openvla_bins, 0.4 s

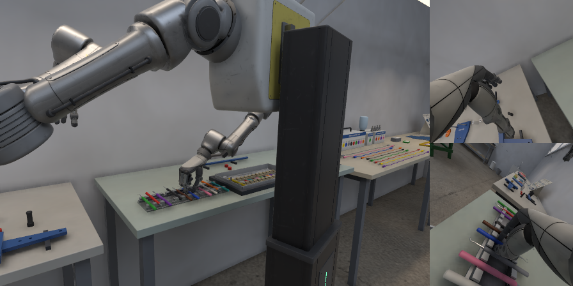R -98 193 1051, -8 99 14, -81 1 -59, 3, tips 16 37 134, 17 66 136, 7 47 80, -11 44 71. L -440 -67 789, -1 98 18, 77 13 -63, 104, tips 9 10 133, 25 -112 135, 6 -113 135, -11 -113 131. Base. Camera 1261, 2 -98 -18

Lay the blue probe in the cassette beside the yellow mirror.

128 128 128 128 128 128 0 128 132 128 128 122 127 128 128 128 128 128 128 128 128 128 128 128 128 255 128 128 128 128 128 128 128 128 128 128 128 128 128 128 128
